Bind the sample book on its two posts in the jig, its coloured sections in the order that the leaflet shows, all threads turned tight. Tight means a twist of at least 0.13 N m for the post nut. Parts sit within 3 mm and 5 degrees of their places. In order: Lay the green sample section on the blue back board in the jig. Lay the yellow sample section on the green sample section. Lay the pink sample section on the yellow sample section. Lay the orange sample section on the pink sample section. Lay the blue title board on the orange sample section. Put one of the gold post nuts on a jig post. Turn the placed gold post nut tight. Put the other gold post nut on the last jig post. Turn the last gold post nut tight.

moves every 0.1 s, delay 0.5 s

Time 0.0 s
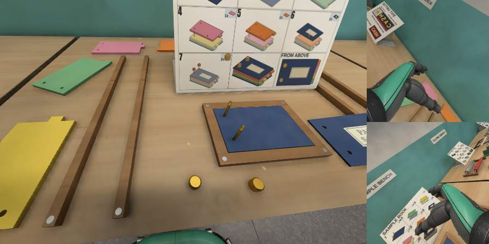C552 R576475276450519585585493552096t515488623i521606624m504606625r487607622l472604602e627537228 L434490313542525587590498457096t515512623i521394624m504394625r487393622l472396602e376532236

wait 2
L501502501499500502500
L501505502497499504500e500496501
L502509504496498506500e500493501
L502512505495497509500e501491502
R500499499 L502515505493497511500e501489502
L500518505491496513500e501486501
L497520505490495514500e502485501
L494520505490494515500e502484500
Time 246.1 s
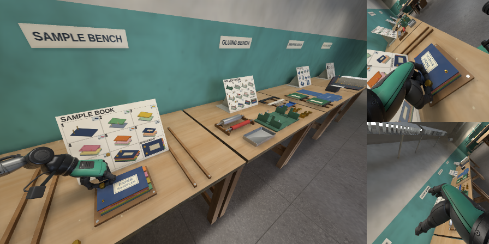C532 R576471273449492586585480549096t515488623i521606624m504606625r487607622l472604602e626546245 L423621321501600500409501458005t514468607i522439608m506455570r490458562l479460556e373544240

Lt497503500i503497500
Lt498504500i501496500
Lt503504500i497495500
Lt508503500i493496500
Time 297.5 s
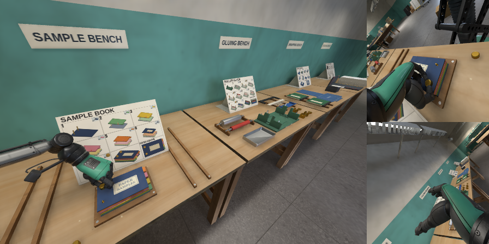C532 R576472273449492586585480549096t515488623i521606624m504606625r487607622l472604602e626547245 L424622321500600500402500521006t519468607i519439608m507455563r490457556l478459551e378547254

L499500498500504501500
L499500498500504500500
L499500498500504500500
L499500499500505500500
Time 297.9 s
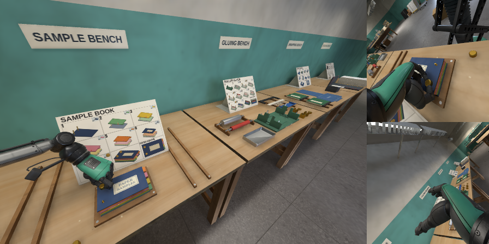C532 R576472273449492586585480549096t515488623i521606624m504606625r487607622l472604602e626547245 L424622321500600500403500526006t519468607i519439608m507455563r490457556l478459551e379547255

L499500499500506501500
L499500499500508501500
L499500499500508500500
L499500499500507500500
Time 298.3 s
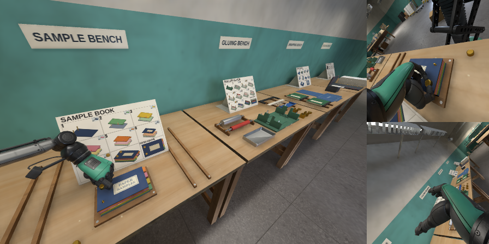C532 R576472273449492586585480549096t515488623i521606624m504606625r487607622l472604602e626547245 L424622320500600500405500531006t519468607i519439608m507455563r490457556l478459551e379547256

L499500499500505500500
L499500500500498500500
hold
hold
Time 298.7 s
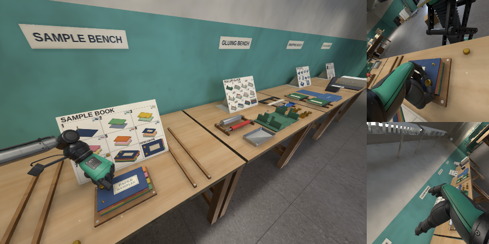C532 R576472273449492586585480549096t515488623i521606624m504606625r487607622l472604602e626547245 L424622321499600500408499539006t520468607i519439608m507455563r490457556l478459551e380547258

hold
hold
Lt499490495i501511494
Lt500499500i500501500
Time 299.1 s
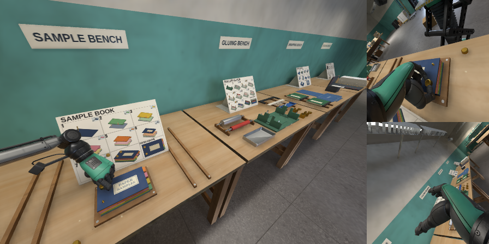C532 R576472273449492586585480549096t515488623i521606624m504606625r487607622l472604602e626547245 L424622321500600500409500541006t520468607i519439608m507455563r490457556l478459551e381548259

Lt500501500i500499500
L500500500t500502500i500498500
Lt500503501i500498500
Lt500503501i500498500
Lt499508500i500491499m500501504r500502502l500501502
Lt498507500i499490499m500501506r500502506l500501503
Li499493499m500500507r500500505l500501503
Lt498501499i499499500m500500506r500501503l501501505
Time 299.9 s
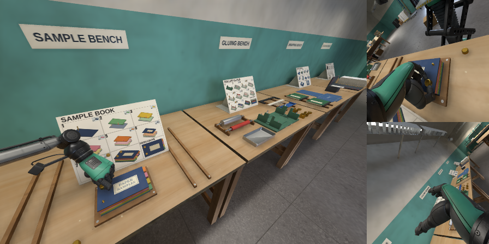C532 R576472273449492586585480549096t515488623i521606624m504606625r487607622l472604602e626547245 L424622321500600500409500541008t520470607i518437608m507455563r490457556l478459551e381548259

Lm500500505r500500502
Lm500500504r500500502l500500503
L500499500r500500502l500500502
L500498500r500500502
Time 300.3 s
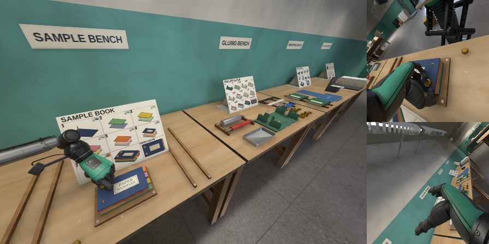C532 R576472273449492586585480549096t515488623i521606624m504606625r487607622l472604602e626547245 L424622321500600500409500541020t518477607i517428607m507456567r490459559l478460553e381548259

L500495500r500500502
L500490500r500500502l500500501
L500483496501500500500
L499477489504501501500
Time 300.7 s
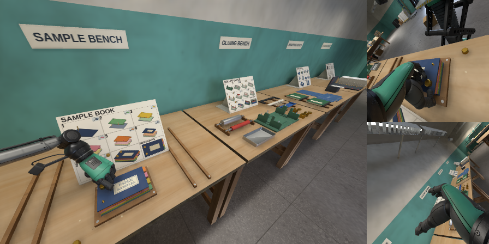C532 R576472273449492586585480549096t515488623i521606624m504606625r487607622l472604602e626547245 L424622321500600500409500541020t517478606i517429608m507456573r490459563l478460558e381548259

L498478479508502502500
L498486466512502504500
L498495455513502504500
L498501450510503503500
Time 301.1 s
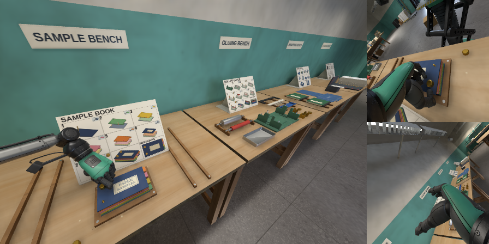C532 R576472273449492586585480549096t515488623i521606624m504606625r487607622l472604602e626547245 L424619321500600500409500541020t517477606i517429608m507456574r490459565l478460559e381547258

L497506450502503501500
L497511454492503498500
L497515461486503496500
L497518470485502496500
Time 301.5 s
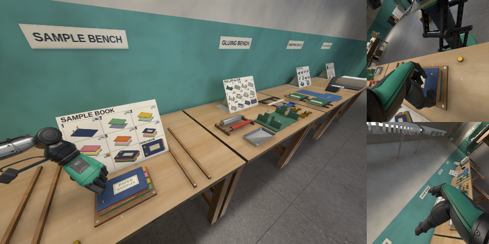C532 R576472273449492586585480549096t515488623i521606624m504606625r487607622l472604602e626547245 L423612310496599514410490542020t517477606i517429608m507456574r490459565l478460559e375544246

L497520479489501497500
L499519488494501498500
L500516495
L500511498499500500500
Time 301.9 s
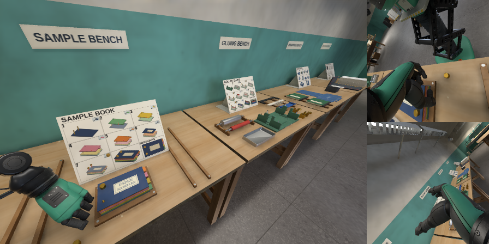C532 R576472273449492586585480549096t515488623i521606624m504606625r487607622l472604602e626547246 L422614291496599514412490546020t517477606i517429608m507456574r490459565l478460559e371544226

L500506500
L500503500
hold
L500500500
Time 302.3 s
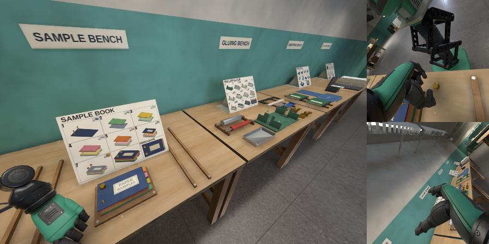C532 R576472273449492586585480549096t515488623i521606624m504606625r487607622l472604602e626547245 L421622282500600501412500548020t517477606i517429608m507456574r490459565l478460559e371545225

hold
hold
L500501500
L500503500
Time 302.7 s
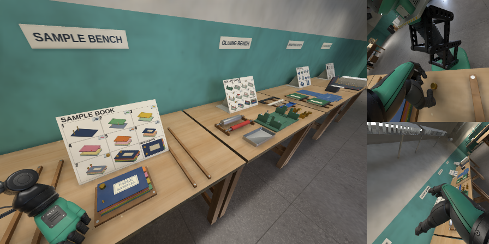C532 R576472273449492586585480549096t515488623i521606624m504606625r487607622l472604602e626547245 L421625282500600500412500548020t517477606i517429608m507456574r490459565l478460559e371545227

L499505500
L499506500
L500506500
L500505500
L500505501
L499506500
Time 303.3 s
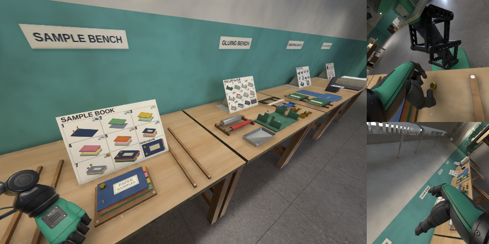C532 R576472273449492586585480549096t515488623i521606624m504606625r487607622l472604602e626547245 L421626282500600500412500548020t517477606i517429608m507456574r490459565l478460559e371546227

L500506500
L500506500
L500505500
L500505500
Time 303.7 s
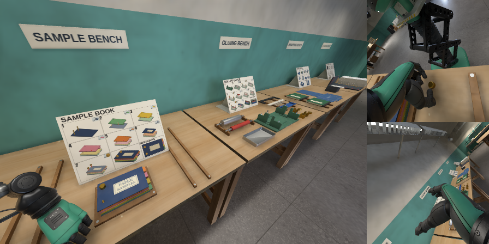C532 R576472273449492586585480549096t515488623i521606624m504606625r487607622l472604602e626547245 L421628282500600500412500548020t517477606i517429608m507456574r490459565l478460559e371546228

L501506500
L501506501
L502505501
L502504501
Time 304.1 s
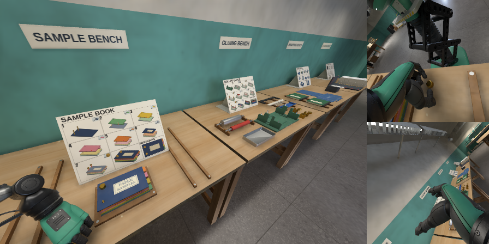C532 R576472273449492586585480549096t515488623i521606624m504606625r487607622l472604602e626547245 L421631282500600500412500548020t517477606i517429608m507456574r490459565l478460559e371547229

L500500500
hold
hold
hold
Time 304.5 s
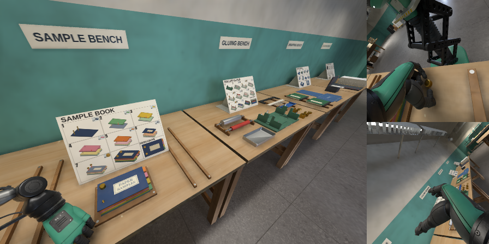C532 R576472273449492586585480549096t515488623i521606624m504606625r487607622l472604602e626547245 L421633282500600500412500548020t517477606i517429608m507456574r490459565l478460559e371547230

Li500499501
hold
Lt500499500i500500501
L500500500t500495500i500505500
L500500500499500501500
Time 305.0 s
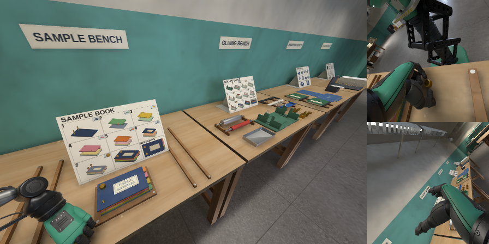C532 R576472273449492586585480549096t515488623i521606624m504606625r487607622l472604602e626547245 L421633282500600500412500548020t517477606i517429607m507456574r490459565l478460559e371547230

L500500500i500505500
L500500500500500500500t500498500i500505500
Li500505500
Lt501498500i501505500
Lt501497500i501505500
Lt500496500i500505500
Lt500500499i500501500
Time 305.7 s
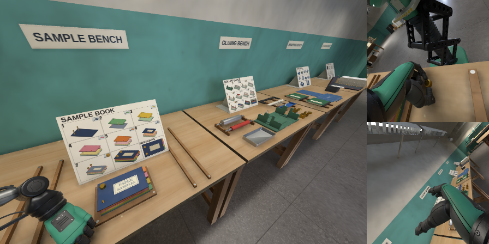C532 R576472273449492586585480549096t515488623i521606624m504606625r487607622l472604602e626547245 L421633282499600499412500548012t517473606i517434607m507456574r490459565l478460559e371548231

L500500500t500498498i500502498m500500499r500500499l501500499
Lt501495497i501504497m500500497r500500497l501500497
Li501505497
Lt500495499i501506498m500500497r500500497
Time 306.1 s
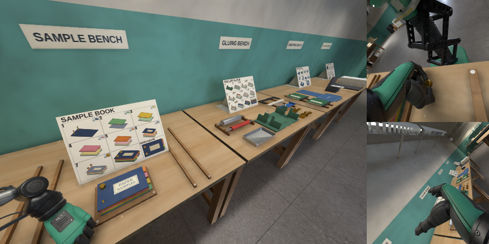C532 R576472273449492586585480549096t515488623i521606624m504606625r487607622l472604602e626547245 L421633282500600500412500548008t518471607i518439608m507456574r490459565l478460559e371548230

Lm500500497r500500497l500500498
Lm500500497l500500498
Lt500498498i501505498m500500497r500500497l501499498
Lt500499499i501503499m500500497l500499498
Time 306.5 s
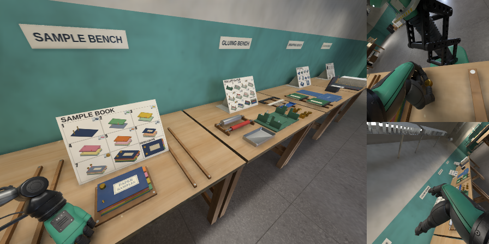C532 R576472273449492586585480549096t515488623i521606624m504606625r487607622l472604602e626547245 L421633282500600500412500548006t518469606i518439607m507456572r490459564l479460558e371547230

L500497500r500499498
L500493500
L500487500i500504498r499499500
L500482500
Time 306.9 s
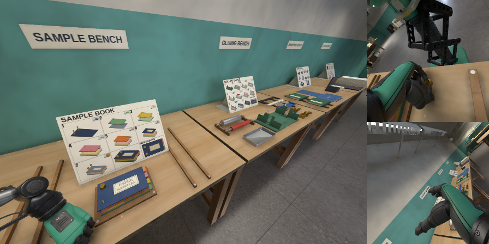C532 R576472273449492586585480549096t515488623i521606624m504606625r487607622l472604602e626547245 L421633282500600500412500548006t518469607i518440608m507456569r490459560l479460555e371547230

L500482499
L500485500
L501491500
L500496500
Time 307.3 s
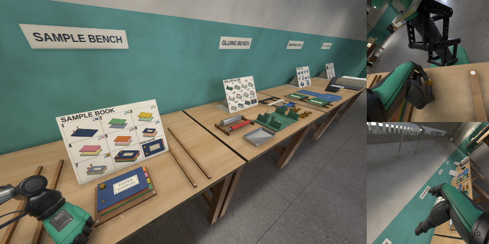C532 R576472273449492586585480549096t515488623i521606624m504606625r487607622l472604602e626547245 L421632282500600500412500548006t518469606i519439608m507456566r490459558l479459553e371547230

L500499500
hold
hold
L501497501500498500500
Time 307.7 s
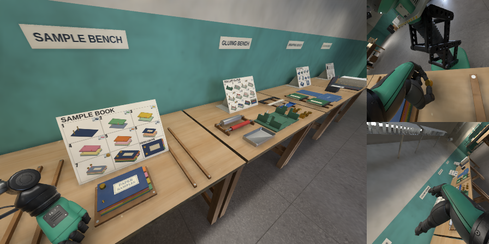C532 R576472273449492586585480549096t515488623i521606624m504606625r487607622l472604602e626547245 L421625282500600500412500548006t518469606i518439608m507456566r490458559l478459553e371546227

L501493503500496500500
L502488507500492500500
L503484509500489500500
L504480511500486500500
L504478513500484499500
L505482515500483499500
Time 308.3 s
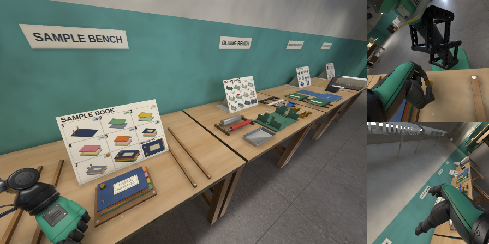C532 R576472273449492586585480549096t515488623i521606624m504606625r487607622l472604602e626547245 L422624282500600500412500547006t518469606i518439608m507456566r490458559l478459553e371546227

L505488517500482500500
L506494519500482500500
L506498520500482500500
L506500520500482500500t499499499i501504498m500500501r500500501
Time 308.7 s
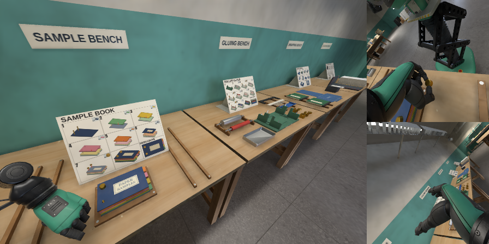C532 R576472273449492586585480549096t515488623i521606624m504606625r487607622l472604602e626547245 L423618286499600500406500533006t518469606i518439608m507456566r490458559l478459553e371545225

L506500520501482500500i501505498
L506500519501482499500t499498498i501505497m500500499r500499499
L506501518500482499500t499497498i501506497m500499498r500499498l500499499
L505502516500484500500t500496498m500500497l500499498
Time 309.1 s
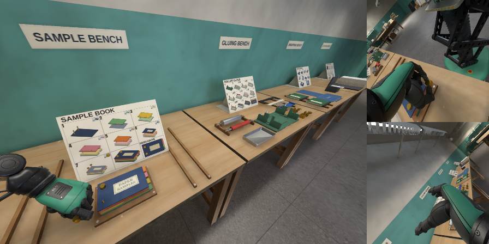C532 R576472273449492586585480549096t515488623i521606624m504606625r487607622l472604602e626547245 L425612293500600500400500508006t518469606i518439608m507456566r490458559l478459553e371544224

L505503513501487500500i501507497m500499498r500499498
L504503509501490500500t500496498
L503503505500493500500m500499499
L502502503500496500500t500498498i501505497r500500499
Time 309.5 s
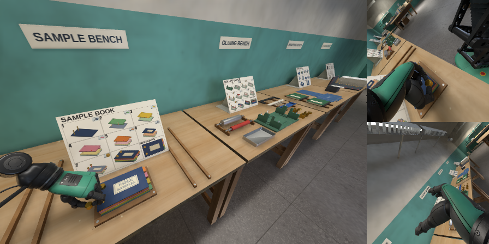C532 R576472273449492586585480549096t515488623i521606624m504606625r487607622l472604602e626547245 L428613301500600500402500482006t517469606i518440608m507456567r490458559l478459553e371544226

L501502502501497500500t500500499i501504498m500501501r500501500
Lm500501502r500501501l501501501
Lm500501503r500501502l501501502
L500500500
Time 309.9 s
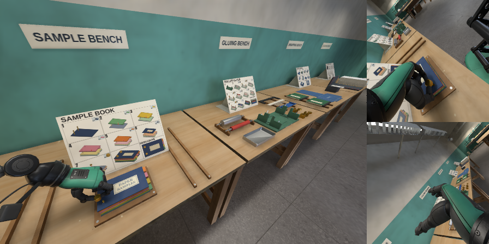C532 R576472273449492586585480549096t515488623i521606624m504606625r487607622l472604602e626547245 L430614307500600500407500463006t517469607i518440608m507455564r490457557l478458552e371545228

hold
hold
hold
L500501500
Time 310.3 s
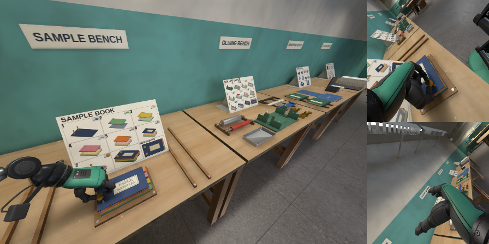C532 R576472273449492586585480549096t515488623i521606624m504606625r487607622l472604602e626547245 L431615308500600500409500459007t517469606i518440608m507456564r490458557l478459552e371545228

L501503500499500501500
L501505500
L501505500
L500505500
L500505499500499500500
L500505499
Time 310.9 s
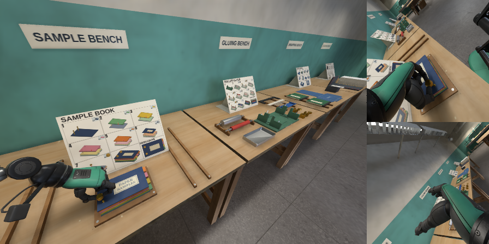C532 R576472273449492586585480549096t515488623i521606624m504606625r487607622l472604602e626547245 L431615308500600500409500459007t517470606i518440608m507456566r490458559l479459553e371545228

L500505500
L500504501
L500503500
hold
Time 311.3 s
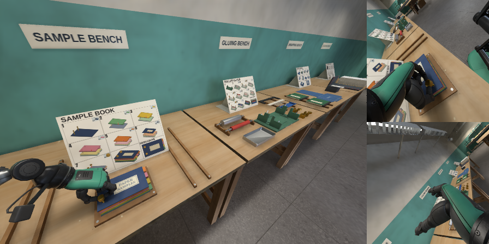C532 R576472273449492586585480549096t515488623i521606624m504606625r487607622l472604602e626547245 L431617308499600499409499459007t517470606i518440608m507456566r490458559l479459553e371546230

L500501500
L500501500
L500502500
L500502500
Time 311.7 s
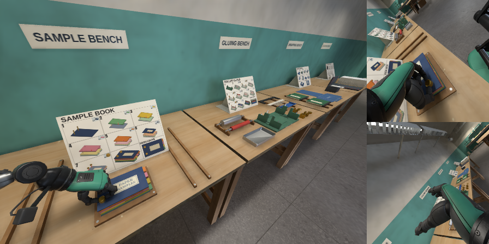C532 R576472273449492586585480549096t515488623i521606624m504606625r487607622l472604602e626547245 L431619308499600499409499458007t517470606i518440608m507456566r490458559l479459553e371546230

L500502500
L500502500
L500503500
L500500500t500498499m500500501r500500501l500500501
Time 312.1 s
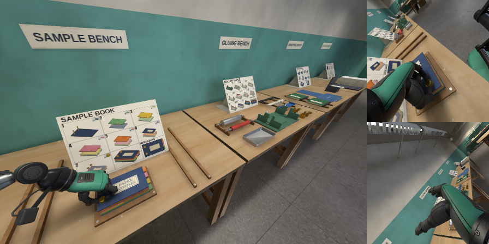C532 R576472273449492586585480549096t515488623i521606624m504606625r487607622l472604602e626547245 L431620308499600499409499458007t517470606i518440608m507456566r490458559l479459553e371546230

hold
Lm500500499r500499500l501500500
Lr500500499l500500499
hold
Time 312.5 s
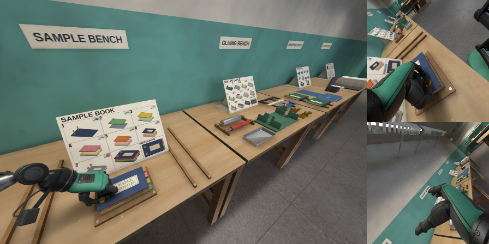C532 R576472273449492586585480549096t515488623i521606624m504606625r487607622l472604602e626547245 L431621308499600500409499458006t517470606i518440607m507456566r490458559l479459553e371546230

hold
hold
Lt500499499i500501499
Lt500501500i500499500
hold
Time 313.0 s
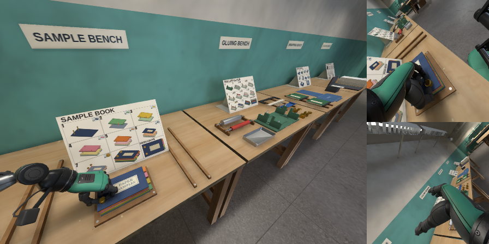C532 R576472273449492586585480549096t515488623i521606624m504606625r487607622l472604602e626547245 L431621308499600499409499458006t517469607i518440607m507456566r490458559l478459553e371546230

Lt500502500i500498500
Lt500503500i500498500
Lt500504500i500496500
hold
Lt500501500i499497500m500501504r500501503l500500502
Lt500499500m500500506r500502503l500500503
L500499499m499500506r500502504l500501503
L500499498m499500505r500501503l500500503
L500499498501500499500
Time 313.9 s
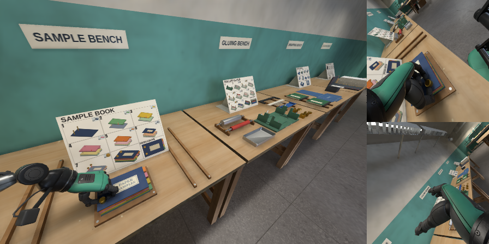C532 R576472273449492586585480549096t515488623i521606624m504606625r487607622l472604602e626547245 L431621308499600499409499458011t517473607i518437607m507456565r490458558l478459553e371546230

Lm500500502r500500502l501500502
Lr500499503l501501502
Lr500500502l501500501
Lr500499502l500501501
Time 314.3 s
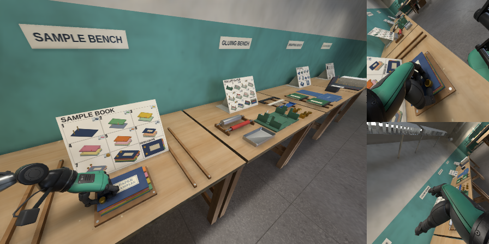C532 R576472273449492586585480549096t515488623i521606624m504606625r487607622l472604602e626547245 L431621308499600499409499458013t517473607i517434607m507456571r490460561l478460556e371546230

L500500500t500499500i500501500
Lt500495499i500505500l500501501
hold
Lt500496500i501505500
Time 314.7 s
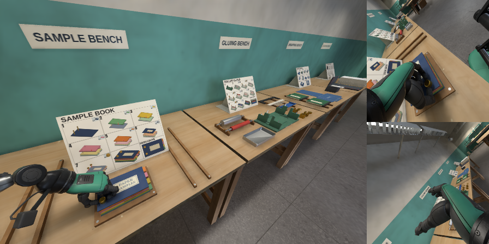C532 R576472273449492586585480549096t515488623i521606624m504606625r487607622l472604602e626547245 L431621307500600500409500458013t517473607i517434608m506457574r490460565l478460558e371546229

Lt500502500i501505500
Lt500501500i500501500
Lt500498498i500503498m500500499r500500498l500500499
Lt501494498i501504497m500500497r500500497l501500497
Lt501494498i501505497
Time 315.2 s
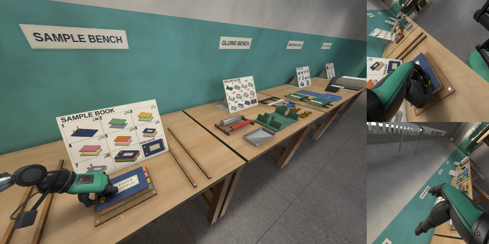C532 R576472273449492586585480549096t515488623i521606624m504606625r487607622l472604602e626547245 L431621307500600500409500458008t517470606i518437608m506456574r490460567l478461560e371546229

Lt501494498i501506498m500500497r500500497l501499497
Lm500500497r500500497l501499497
Lm500500497
Li501507497m500500497r500500497l500500498
Lm500500497r500500497l500500498
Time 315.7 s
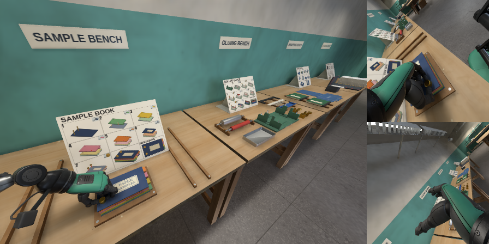C532 R576472273449492586585480549096t515488623i521606624m504606625r487607622l472604602e626547245 L431621307500600500409500458007t517470606i518439607m506456573r490459565l479461559e371546229

hold
Lm500500497r500499497l500499498
hold
hold
